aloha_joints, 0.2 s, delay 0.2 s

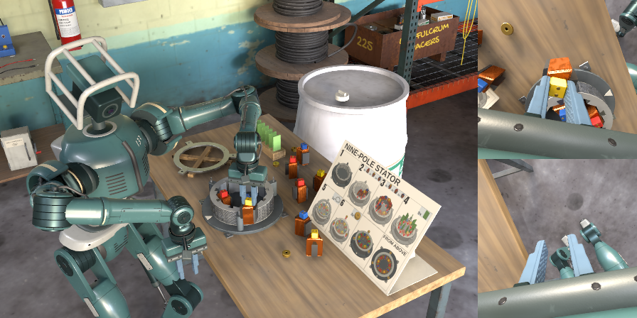R joints 123 31 -125 105 -66 68 -88, 442 -140 132, 0 0 -100, -52 -86 -1, 30. L joints 106 43 -97 105 102 -91 -13, 444 173 171, 0 -1 -100, -96 -27 0, 22. Torso joints 380. Base. Camera 1164 -901 1130, -49 70 -53, 84 55 -5
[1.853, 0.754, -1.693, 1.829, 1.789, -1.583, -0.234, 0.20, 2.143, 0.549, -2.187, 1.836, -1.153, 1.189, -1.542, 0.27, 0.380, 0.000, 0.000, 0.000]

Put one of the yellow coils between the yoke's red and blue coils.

[2.009, 0.921, -1.697, 2.009, 1.907, -1.659, 0.552, 0.00, 2.143, 0.549, -2.188, 1.838, -1.155, 1.186, -1.540, 0.27, 0.381, 0.000, 0.000, 0.000]
